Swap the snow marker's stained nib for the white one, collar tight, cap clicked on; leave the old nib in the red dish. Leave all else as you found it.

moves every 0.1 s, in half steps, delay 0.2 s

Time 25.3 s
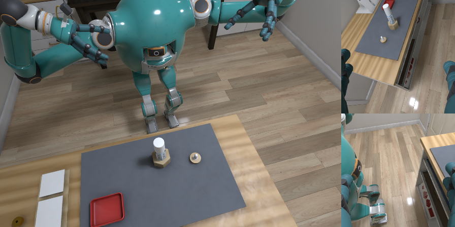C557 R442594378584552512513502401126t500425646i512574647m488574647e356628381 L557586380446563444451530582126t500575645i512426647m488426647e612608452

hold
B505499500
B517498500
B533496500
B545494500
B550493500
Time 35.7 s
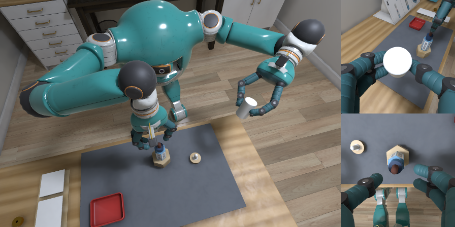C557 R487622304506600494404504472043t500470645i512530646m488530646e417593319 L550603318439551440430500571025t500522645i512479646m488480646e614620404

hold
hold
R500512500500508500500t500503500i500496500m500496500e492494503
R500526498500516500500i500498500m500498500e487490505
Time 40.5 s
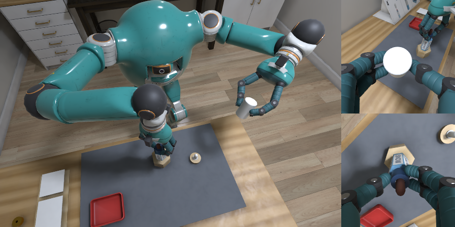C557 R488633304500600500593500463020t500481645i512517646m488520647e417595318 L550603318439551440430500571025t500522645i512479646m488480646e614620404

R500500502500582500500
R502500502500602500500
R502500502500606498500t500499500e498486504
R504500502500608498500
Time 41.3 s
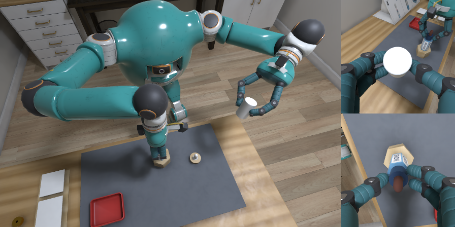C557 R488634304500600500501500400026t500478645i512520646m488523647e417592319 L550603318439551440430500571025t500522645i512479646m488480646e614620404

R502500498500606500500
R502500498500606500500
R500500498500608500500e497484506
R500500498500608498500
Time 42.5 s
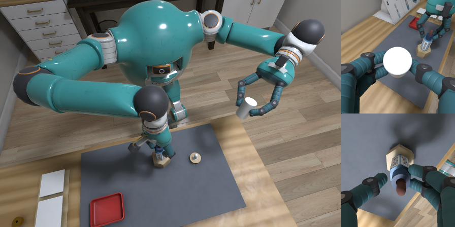C557 R489633303500600500428500570029t500476645i512523647m488523647e417584322 L550603318439551440430500571025t500522645i512479646m488480646e614620404

R496500500500606498500
R496500500500608498500
R496500500500608500500
R498500502502608500500e501484508
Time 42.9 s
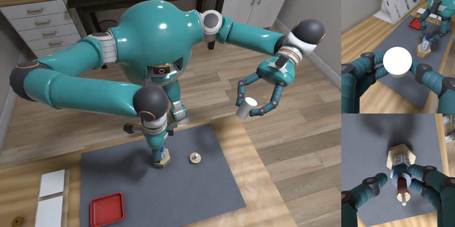C557 R488633303500600500512500599029t500476645i512523647m488523647e416581323 L550603318439551440430500571025t500522645i512479646m488480646e614620404

R500500502500608498500
R500498502500608500500
R498500502502604500500
R500500502500570500500
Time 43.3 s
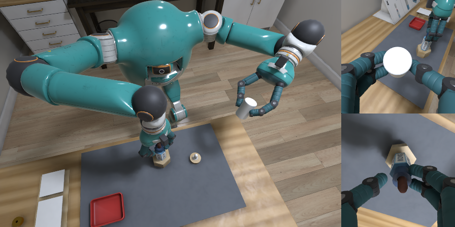C557 R488634303500600500575500566029t500476645i512523647m488523647e416578324 L550604318439551440430500571025t500522645i512479646m488480646e614620404

R500500500500528500500
R500500500
hold
Rt500502500i500497500m500497500
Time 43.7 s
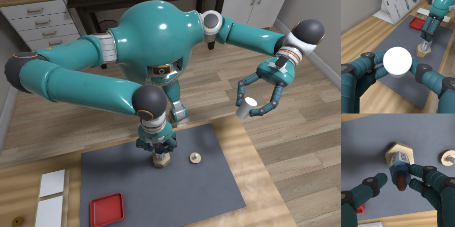C557 R488633303500600500600500510029t500476645i512523647m488523647e416576325 L550603318439551440430500571025t500522645i512479646m488480646e614620404

R500500502500496500500t500504500i500495500m500495500 Lt500475489i500519494
R500500504498494500500t500504500i500495500m500495500
R502500504498492500500t500504500i500495500m500495500
R502500502500486500500t500501500i500499500m500499500
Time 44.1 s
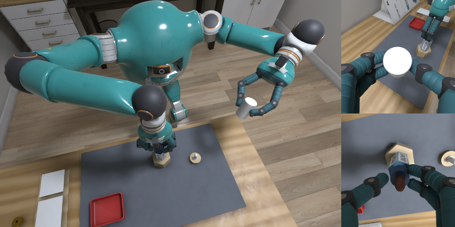C557 R488633304500600500599500512024t500479645i512520647m488519647e416577325 L550603318439551440430500571025t500522645i512479646m488479646e614620404

R500500500502454500500t500505498i500496498m500496498e500500500
R500500498500416500500t500510496i500492497m500492497
R500500498500398500500t500513495i500489496m500490496
R500500498500392500500t500513495i500489496
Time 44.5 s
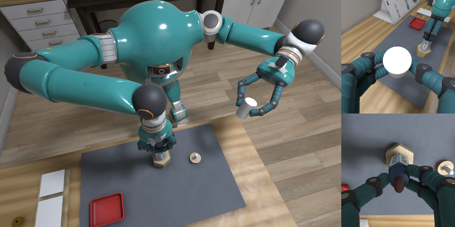C557 R488633304500600500596500529019t500481645i512518647m488517647e416577325 L550603318439551440430500571025t500521645i512479647m488479646e614620404

R502500498500392500500m500490496
R502498498498392502500i500489496m500489496e503510494
R502498498498392502500
R504500500500392500500
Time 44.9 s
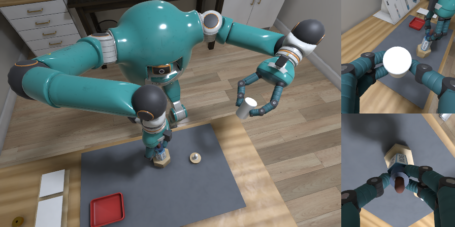C557 R488634303500600500536500593016t500483644i512517646m488516646e416580323 L550603318439551440430500571025t500521645i512479647m488479646e614620404

R504500500500392500500
R502500500500392500500e502508496
R502500502500392500500
R502500502500392500500m500490497
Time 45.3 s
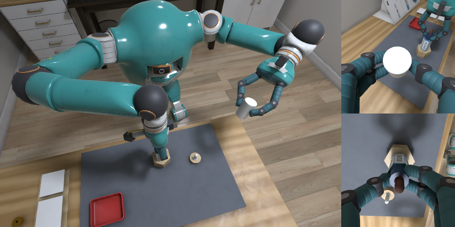C557 R489633303500600500456500590016t500483644i512516646m488516646e417584322 L550603318439551440430500571025t500521645i512479647m488479646e614620404

R502500502498392502500
R502500502498392502500
R502500502500392500500e500506498
R500500502500392500500
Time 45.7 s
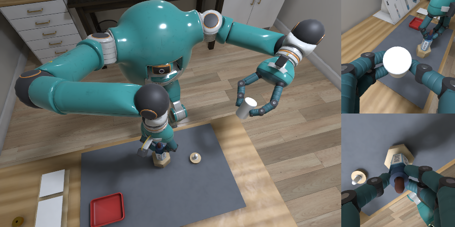C557 R489633304500600500404500529016t500483644i512516646m488516646e417586321 L550603318439551440430500571025t500521645i512479647m488479646e614620404

R500500502500392500500
R500500502500392500500
R500500502500394500500
R498500504500394502500
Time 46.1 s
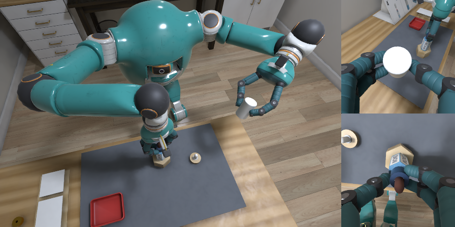C557 R489633304500600500409500458016t500483644i512516646m488516646e417588320 L550603318439551440430500571025t500521645i512479647m488479646e614620404

R498498502500392500500e500506498
R498500502500392500500t500511496i500490497m500491497
R498500502500392500500
R498500500500392500500
